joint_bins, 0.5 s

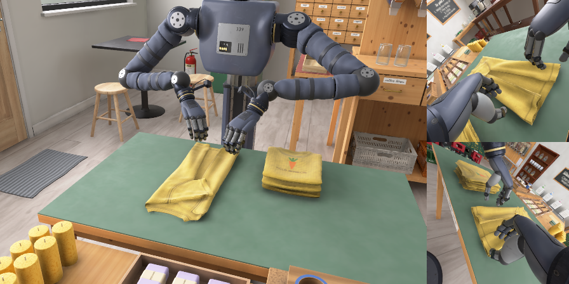R joints 13 44 -56 137 16 -60 33, 335 -50 51, 6 16 -98, 75 64 15, 31, tips 14 24 124, 21 70 125, 4 70 125, -13 71 122, -28 72 109. L joints 54 53 -88 130 24 -56 58, 406 94 60, 3 -8 -100, -83 55 -7, 33, tips 15 -23 124, 21 -71 125, 4 -71 125, -13 -72 122, -28 -73 110. Torso joints 696. Base. Camera 1461 321 583, -87 -25 -43, -29 96 3

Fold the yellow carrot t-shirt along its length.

112 110 132 132 91 96 156 84 128 128 128 128 128 128 128 128 128 128 128 128 128 128 128 96 126 130 151 79 99 166 87 128 128 128 128 128 128 128 128 128 128 128 128 128 128 128 128 128 128 128
